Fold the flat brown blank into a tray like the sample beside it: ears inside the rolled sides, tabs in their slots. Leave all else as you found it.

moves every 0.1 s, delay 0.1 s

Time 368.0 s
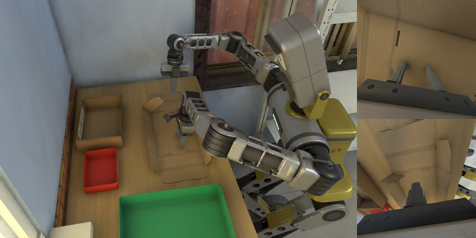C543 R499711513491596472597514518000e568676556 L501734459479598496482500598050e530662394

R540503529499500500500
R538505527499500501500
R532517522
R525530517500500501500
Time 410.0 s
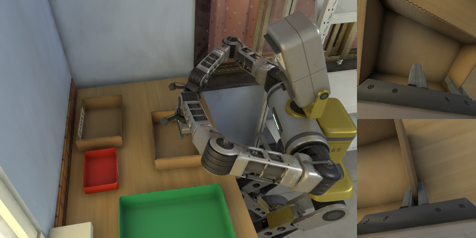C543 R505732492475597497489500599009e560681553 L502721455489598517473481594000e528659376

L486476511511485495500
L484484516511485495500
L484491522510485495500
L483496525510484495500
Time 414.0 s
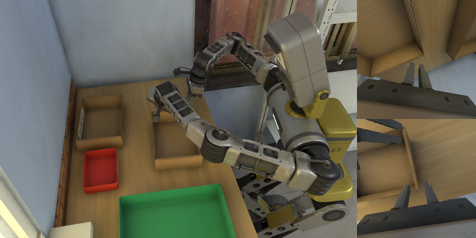C543 R511712494474597497489500599041e564676554 L481710484483583554416459536023e528666391

R509483509500500500507 L517486461490510505512
R509483509 L517486460491510504500
R510482509500500500506 L518486460491509504512
R509482508 L518486459491509504500
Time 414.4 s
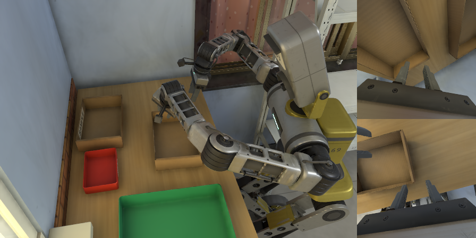C543 R515705497474597497489500599054e568674556 L488704467484588545425460553047e529658376

R509483509500500500506 L517486460491509504512
R507487507 L514489468490510504500
R505491505e506496502 L510492477491509504500
R502495503 L505496488494505502500
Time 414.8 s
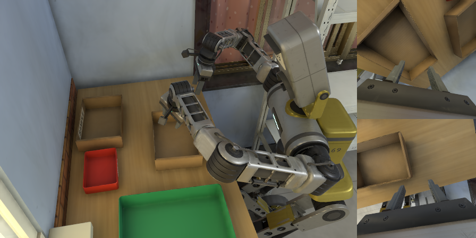C543 R519698500474596497489500599059e571673557 L495699452483592534436463568060e532652366

hold
R500501500
hold
hold
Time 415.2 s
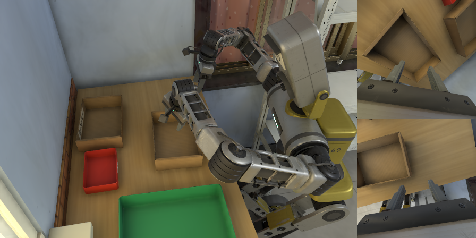C543 R519697501474597497489500599059e571672557 L495698450483593532438465570060e532652366

hold
R501500500
R502499499
hold
hold
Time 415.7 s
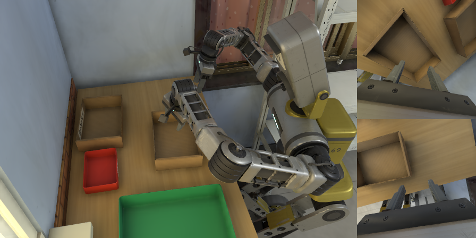C543 R520697501474597497489500599059e571672557 L495698450483593532438465570060e532652366

hold
hold
hold
hold
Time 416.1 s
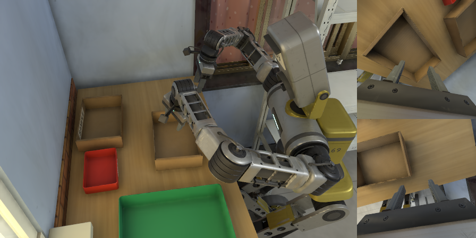C543 R520697501474597497489500599059e571672557 L495698450483593532438465570060e532652366

hold
hold
hold
hold
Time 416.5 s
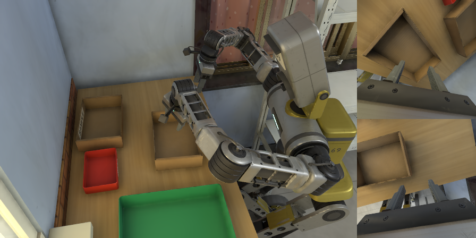C543 R520697501474597497489500599059e571672557 L495698450483593532438465570060e532652366

done
